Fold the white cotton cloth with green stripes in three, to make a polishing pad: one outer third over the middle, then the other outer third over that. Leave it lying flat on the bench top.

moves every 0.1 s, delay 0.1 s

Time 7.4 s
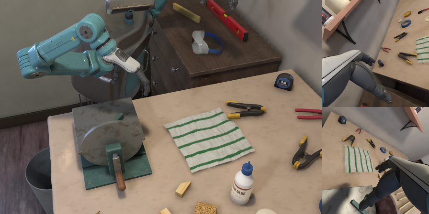C543 R475667456500600500593500463096t515488623i521606624m504606625e394659476 L553639544500600500407500538096t515512623i521394624m504394625e520636609

hold
Rm500498500
R500500500i498500500m500481499
Ri496500500m500456485 L500500500
Ri495500500m501445462
Rm502459456
Ri498500500m502483469
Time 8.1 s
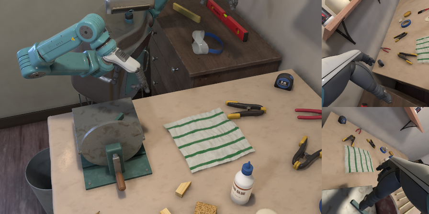C543 R475667456500600500593500463073t515488623i516605624m505548591e394659476 L553639544500600500407500538096t515512623i521394624m504394625e520636609

Rm501496487
Rm500499494
Ri500499500m500500496
R504502501500502500500t500506501i499494501m500500497
R509504504500504500500t500511501i499489501
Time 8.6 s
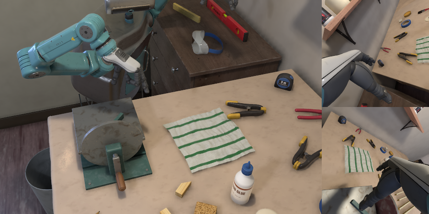C543 R475668456500600500593500462071t515488623i516604624m506544575e394659476 L553639544500600500407500538096t515512623i521394624m504394625e520636609

R514507506500506500500t500512501i500486498
R518509507500507499500t500511499i500487493
R521512508500509500500t500511493i500487485
R525514509499511500500t500512485i501489485
R530517511499511499500t500511484i501490490
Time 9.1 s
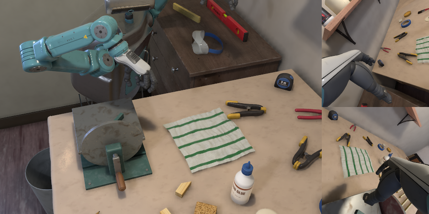C543 R486673460500600499586500448037t516510618i515579611m506544575e398651479 L553639543500600500407500538096t515512623i521394624m504394625e520636609

R534520513500512499500t501509489i502490497
R536523514500512499500t501511495i501494500e528479502
R538525515499512499500t501510498i500495500e534484495
R539526515499512499500t500504499i500496500e539489490
R538526514500512499500e543492488
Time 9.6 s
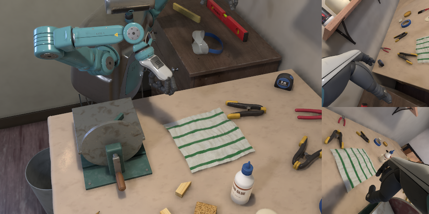C543 R505685468500600498572499431017t517524606i517569608m506544575e414641479 L553639543500600500407500538096t515512623i521394624m504394625e520636609

R534525513500512499500t500499500e543495489
R530524511500512498500t500502500e541496492
R525522510500511498500t501503500e537498495
R522521509500509499500t501500500i500498499e533501496
R520520508500507499500t501502499i501496498m500500498e531503496
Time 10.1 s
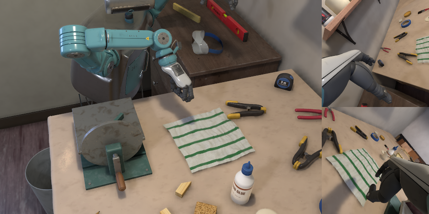C543 R520698474501600497557498418015t517525606i517567608m506544575e435639476 L553639544500600500407500538096t515512623i521394624m504394625e520636609

R519519507500506499500t500501500i500499500m500500499e529505496
R517519506500506499500t500503499i500498499m500500499e528506496
R516519506500506500500t500501501i500502501m500500501e528508496
R515518505500506500500e527509496
R513517505500506499500e524510496
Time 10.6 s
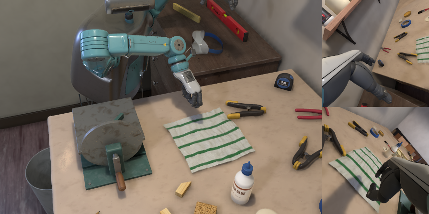C543 R529708477501600497547497412012t517528607i518566608m506543574e451642474 L553639543500600500407500538096t515512623i521394624m504394625e520636609

R510515504500507499500e521511496
R508514504500507500500e519512496
R507513503500505500500e516511496
R505512502e511510495
R503510501e507509495
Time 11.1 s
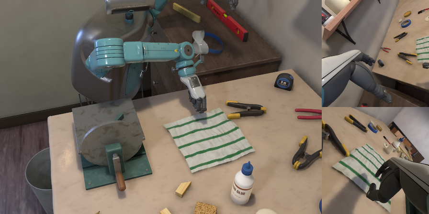C543 R534715479501600497539497408013t517528607i518567608m506543574e460648472 L553639544500600500407500538096t515512623i521394624m504394625e520636609

R502509501e505509495
R501506500e503507496
R500503500
hold
hold
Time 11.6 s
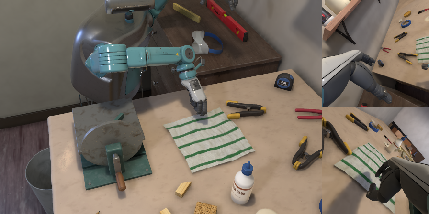C543 R534718479501600497539497408013t517528607i518567608m506543574e461651470 L553639544500600500407500538096t515512623i521394624m504394625e520636609

R500501500
R496507500e499507494
R493513500e498514489
R493515499e499513491
R495514499
R497511500
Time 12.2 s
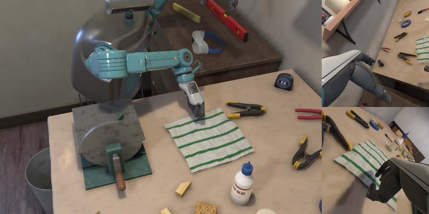C543 R532722479501600497539497408013t517528607i518567608m506543574e461655467 L553639543500600500407500538096t515512623i521394624m504394625e520636609

R499510500
R500510500
R500509500
R500508500
R500508500
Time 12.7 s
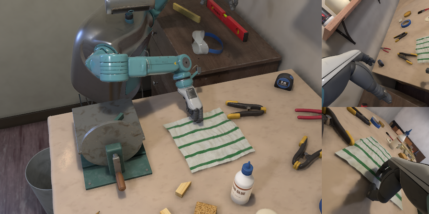C543 R531728479501600497539497408013t517528607i518567608m506543574e462657466 L553639543500600500407500538096t515512623i521394624m504394625e520636609

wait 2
Rt500499500i499500500
hold
Rt501501500i500498500
R500503499t500502500
R501502498t501504499i501497499m500500497
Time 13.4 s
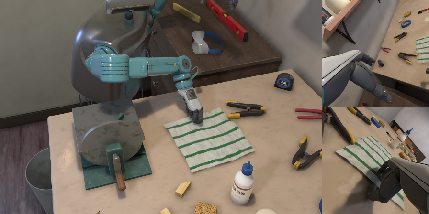C543 R531729479502600497539497408012t517528606i517566607m506543574e463657466 L553639544500600500407500538096t515512623i521394624m504394625e520636609

R501501497t501506499i501496499
R501501497i501496499m500500497
Rm500500497
R501501498499500500500t500503500i500497500m500500497
R501500497t500503500m500500497
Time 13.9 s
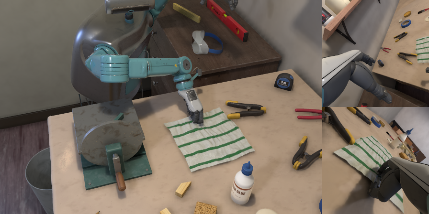C543 R532729478501600497539497408003t518534605i519561606m506544570e462657466 L553639544500600500407500538096t515512623i521394624m504394625e520636609

Rt500503500i500497500m500500497
R501500498t500503500i500497500m500500497
R501500498t500503499m500500497
R501501498t500503499i500497500m500500497
R501501498t500503499m500501498
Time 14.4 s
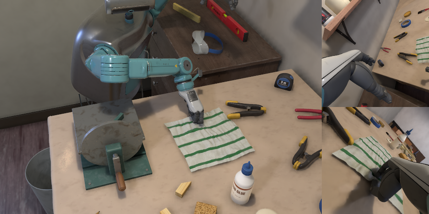C543 R532729477501600496539496408000t518539604i519556606m506544564e462658466 L553639544500600500407500538096t515512623i521394624m504394625e520636609

Ri500498500
Rt500503500i500498500m500501499
Ri500498500
Ri500497499
Rt500503499
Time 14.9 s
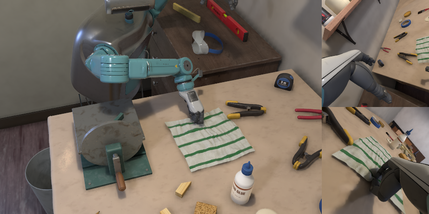C543 R532729476501600496539496408000t518540605i519555606m506545563e462658466 L553639544500600500407500538096t515512623i521394624m504394625e520636609

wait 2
R500500500
R500498500
R500496499501500500500
R500492499502500500500t501503499i501496499
R501488498502500501500
R502486496502500501500t501504499
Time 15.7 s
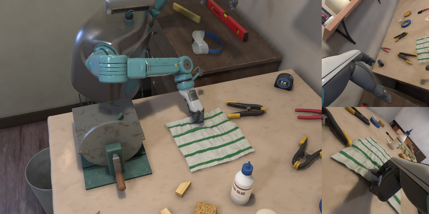C543 R532727476501600498539498408000t518540605i519555607m506545563e461657466 L553639544500600500407500538096t515512623i521394624m504394625e520636609

R502484495502500501500
R503483492504500502500i500496498
R504482490507500503500t500505498
R506482487508500503500
R506484485508500503500
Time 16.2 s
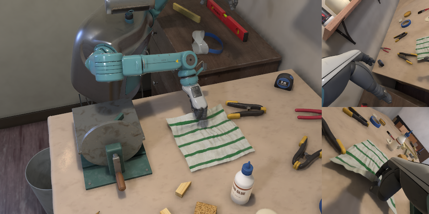C543 R534717472497600508539508408000t518540606i519555607m506545563e458656465 L553639543500600500407500538096t515512623i521394624m504394625e520636609

R506488485508500503500
R506491486509500504500
R506494486509500504500
R505496487509500504500
R503499492506500502500
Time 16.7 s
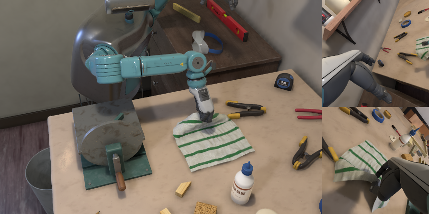C543 R537712465490597524537526411000t518540606i519555607m506545563e460658465 L553639544500600500407500538096t515512623i521394624m504394625e520636609

R501499497
R500500500
hold
hold
hold
R499505503497500499500
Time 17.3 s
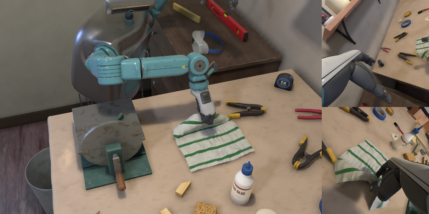C543 R537712464489596525537528411000t518540606i519555607m506545563e460658465 L553639544500600500407500538096t515512623i521394624m504394625e520636609

R498510506494500498500
R497512508492500497500
R496513509492500497500e498502498
R495514511492500496500
R495515512492500496500
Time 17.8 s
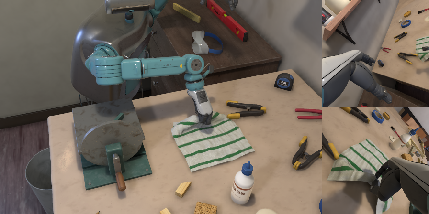C543 R536718467494599514538516409000t518540606i519555607m506545563e459658464 L553639544500600500407500538096t515512623i521394624m504394625e520636609

R495514513491500496500
R495514514492500497500
R494513514494500498500
R494512514495500498500
R495509513496500498500
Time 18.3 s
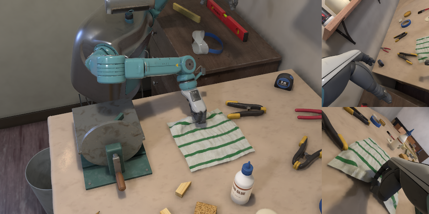C543 R533725475500600499539499408000t518540606i519555607m506545563e460657466 L553639543500600500407500538096t515512623i521394624m504394625e520636609

R496507510497500499500
R497504505t500502499i500497499m500500502
Rt500499500i500501500m500500505
Rt500496501i500503501m500498508
Rm500499509
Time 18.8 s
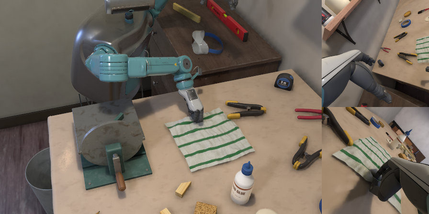C543 R532727477501600497539497408000t518539606i519556608m506544568e462657466 L553639544500600500407500538096t515512623i521394624m504394625e520636609

hold
Rt500497500i499502500m500500502
Rt500496500i499504500m500500502
Rm500500501
Ri500502500
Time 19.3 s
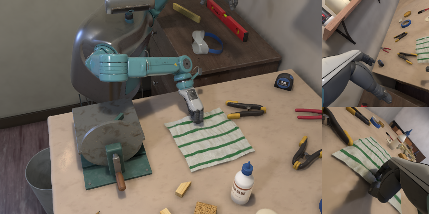C543 R532727477501600497539497408004t518534606i518561608m506543574e462657466 L553639544500600500407500538096t515512623i521394624m504394625e520636609

Rt500497500i500502500
Rt500496500i500503499
hold
hold
R500500501t500498500i499502500
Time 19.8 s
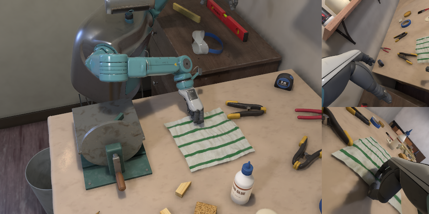C543 R532727477501600497539497408009t517529606i518564607m506543574e462657466 L553639544500600500407500538096t515512623i521394624m504394625e520636609

R500498503
R499495505t500498500i500502501
R498492506
R496490506i500501500
R491486503
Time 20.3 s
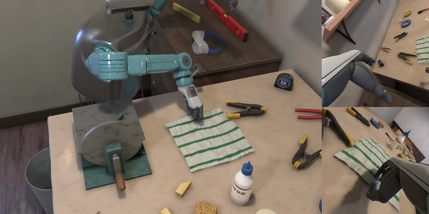C543 R531724480501600497539497408012t518527606i518566608m506543574e461655467 L553639544500600500407500538096t515512623i521394624m504394625e520636609

R485484499
R480484495
R478487492
R478493491
R478498491
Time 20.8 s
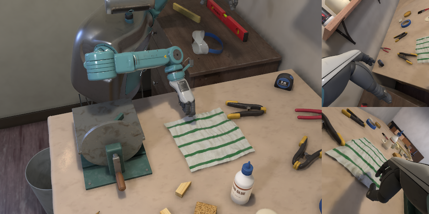C543 R522717477501600497539497408013t518527606i517567608m506543574e452654465 L553639544500600500407500538096t515512623i521394624m504394625e520636609

R478500489
R477500488e474515489
R477500487e473518489
R478500488e474517491
R486500492e484511495
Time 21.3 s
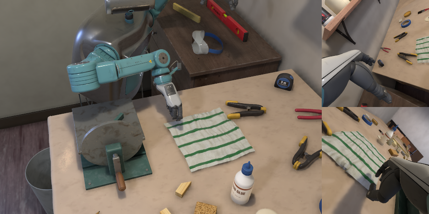C543 R509717471501600497539497408013t518527606i517567608m506543574e435662459 L553639543500600500407500538096t515512623i521394624m504394625e520636609

Re495505498
hold
hold
R501507502
R501514504
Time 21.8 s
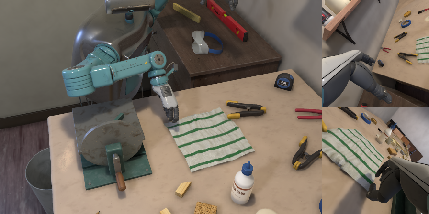C543 R508718470501600497539497408013t518527606i517567608m506543574e435663458 L553639544500600500407500538096t515512623i521394624m504394625e520636609

R502516504
R501514502
R500512501
R500511501
R500510500
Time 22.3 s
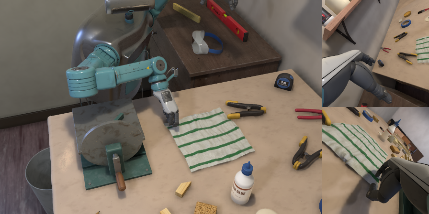C543 R508726471501600497539497408013t518527606i517567608m506543574e437664458 L553639544500600500407500538096t515512623i521394624m504394625e520636609

R500509500
R500507500
R500506500
hold
Rt500502500i500498500
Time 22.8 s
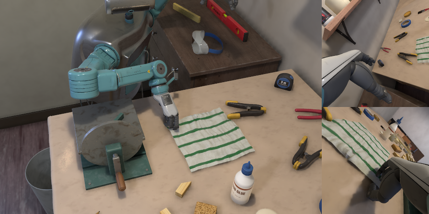C543 R508729471501600497539497408013t517527606i517567607m506543574e438665457 L553639544500600500407500538096t515512623i521394624m504394625e520636609

R501502499t500502500
R501502498t500504499i500496499m500500497
R501502497t501505499i501496499
Rt500503499i500498499m500500497
R501501498t500504499i500497499m500500497
R501501498i500497499m500500497
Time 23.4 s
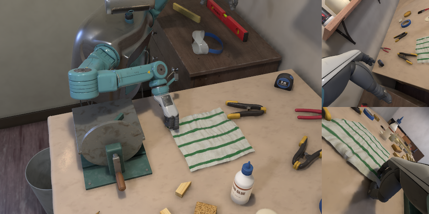C543 R509729471501600497539497408005t518532605i518562606m506543571e438666457 L553639544500600500407500538096t515512623i521394624m504394625e520636609

R501500497t500503500m500500497
R501500498499500500500t500503500i500497500m500500497
R501500498m500500497
R501500498t500503499i500497500m500500497
R501500497m500500497
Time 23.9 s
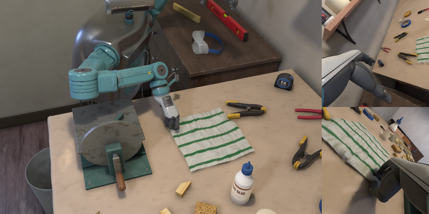C543 R509729470501600496539496408000t518536604i519558605m507543566e438666457 L553639544500600500407500538096t515512623i521394624m504394625e520636609

Rt500503500i500498500m500501498
Ri500498500
Ri500498500m500501499
Rt501502500i501497500m500501499
Rt501503499
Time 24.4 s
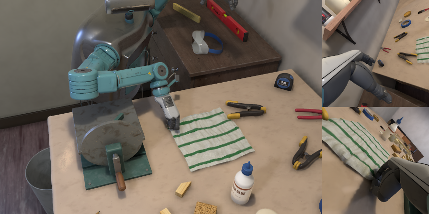C543 R510729469501600496539496408000t518539605i519555606m507545563e438666457 L553639544500600500407500538096t515512623i521394624m504394625e520636609

hold
Rt500504499i500497499
hold
R500498499
R500496499501500500500
R501492498503500501500t501504498i501496499
R502489497504500502500
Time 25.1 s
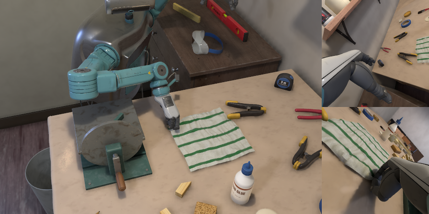C543 R510728469501600497539497408000t517540605i519555606m506545562e437666457 L553639543500600500407500538096t515512623i521394624m504394625e520636609

R502487495504500502500
R502486494505500502500
R503485492507500503500i500496498
R504485490509500504500
R504485488511500504500
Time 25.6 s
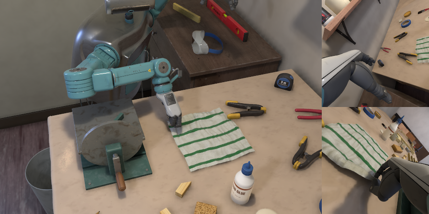C543 R511720466496600507539508408000t518540606i519554607m506545562e435665457 L553639544500600500407500538096t515512623i521394624m504394625e520636609

R505485487511500504500t501505498
R505488485511500504500
R506491484510500505500
R507493482510500504500
R507495482510500504500
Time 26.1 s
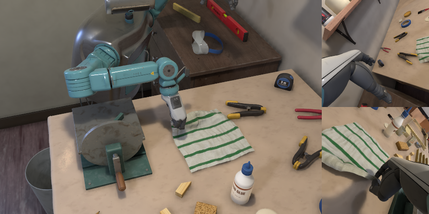C543 R513714459488596527537530412000t518540606i519554607m507545562e437664458 L553639544500600500407500538096t515512623i521394624m504394625e520636609

R506498482509500504500
R506500483506500503500
R506500484505500502500
R505500486505500502500
R503500491
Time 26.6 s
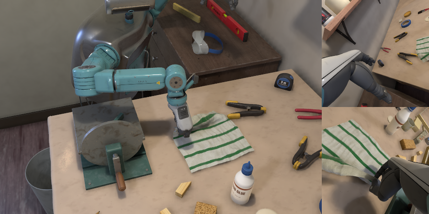C543 R516713450483590540535544417000t518540606i519554607m507545562e444663458 L553639544500600500407500538096t515512623i521394624m504394625e520636609

hold
hold
hold
R503502492
R505504486
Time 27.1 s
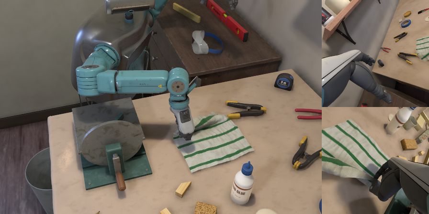C543 R517713449482589541535545418000t518540606i519554607m507545562e445663458 L553639544500600500407500538096t515512623i521394624m504394625e520636609

R505506485
R504507488
R503510492498500499500
R502513495496500498500
R501515497496500498500
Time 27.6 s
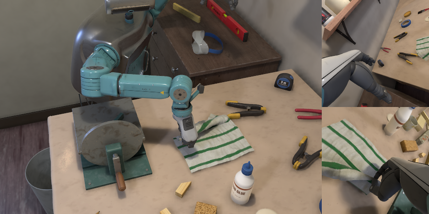C543 R519717442483590540535544417000t518540606i519554607m507545562e447665458 L553639544500600500407500538096t515512623i521394624m504394625e520636609

R501514498496500498500
R500512499494500498500
R499510500493501497500
R499507501492501497500e492505497
R500506501493500497500
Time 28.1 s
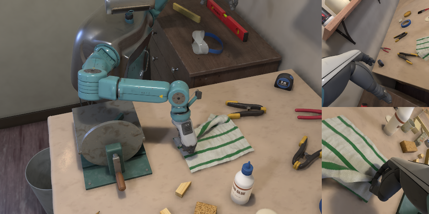C543 R520723441486594532536535414000t518540606i519554607m507545562e444667457 L553639544500600500407500538096t515512623i521394624m504394625e520636609

R500504501496500498500
hold
R500500500
hold
hold
R500500500499500500500t500503498i500497499m500499503
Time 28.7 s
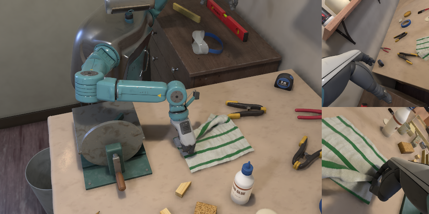C543 R520725441489596526537528411000t518540606i519554607m507545562e442668456 L553639544500600500407500538096t515512623i521394624m504394625e520636609

Rt500499500i500501500m500498507
R500500499t500494501i499505501m500498508
Rt500496501i499504501m500500508
R501500499499500499500t500492502i499507501
R501499498t500497500i500503500m500500502
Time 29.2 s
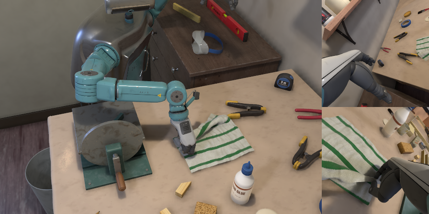C543 R520725441489596524537526411002t517535607i518560608m507543573e442668456 L553639544500600500407500538096t515512623i521394624m504394625e520636609

R502498495498500499500t500494501i499505500m500500502
R503497493497500499500t500498499i500502500
R503495492497500499500t500495500i499504500
R503493493497500499500t500498499
R504489498496500498500t500496500i500503500
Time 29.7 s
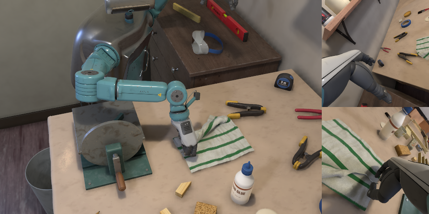C543 R521723438491597521537522410010t517529607i517565608m507543574e443667456 L553639544500600500407500538096t515512623i521394624m504394625e520636609

R504486504495499498500t500498500i500502500
R504485508495500498500t500497500i500502500
R505487511496500498500
R507491516496500498500
R510495521496500499500
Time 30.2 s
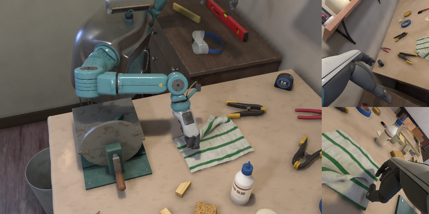C543 R524716442495599512539513409015t517525606i517568608m507543574e443663458 L553639543500600500407500538096t515512623i521394624m504394625e520636609

R513497527497500499500
R516498532497500499500
R518498537497500498500
R520498540497500498500
R520498539497500499500e526488514
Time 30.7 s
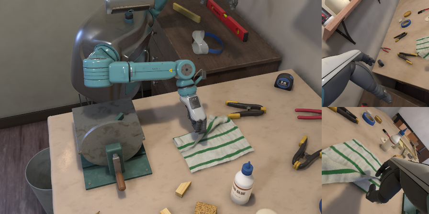C543 R533715459498600506539506408016t517525606i517568608m507543574e453656463 L553639544500600500407500538096t515512623i521394624m504394625e520636609

R519499537497500499500e527490515
R517499534497500498500e524493513
R515499530497500498500e522499509
R512501524497500499500e521506505
R510503519498500499500e517509502
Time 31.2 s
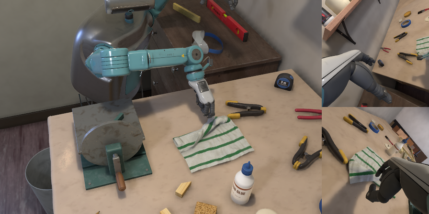C543 R541714475500600500539500408016t517525606i517568608m507543574e463654469 L553639544500600500407500538096t515512623i521394624m504394625e520636609

R508503516498499499500e513510500
R506503514498499499500e513511500
R504503508
hold
hold
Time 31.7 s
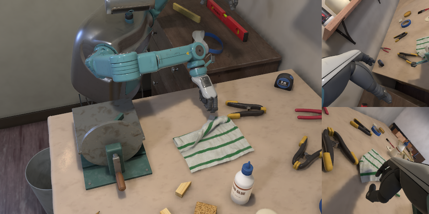C543 R544716481501600497539497408016t517525606i517568608m507543574e471658470 L553639543500600500407500538096t515512623i521394624m504394625e520636609

hold
R507506500
R513512500e514509503
R513514500499500500500e513515499
R509514500e511514499
R504514500
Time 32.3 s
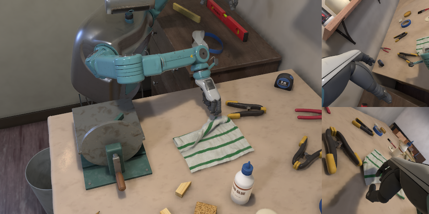C543 R548720481501600496539496408016t517525606i517568608m507543574e475663470 L553639543500600500407500538096t515512623i521394624m504394625e520636609

R501514501
R500514501
R500513500
R500511500
R500509500
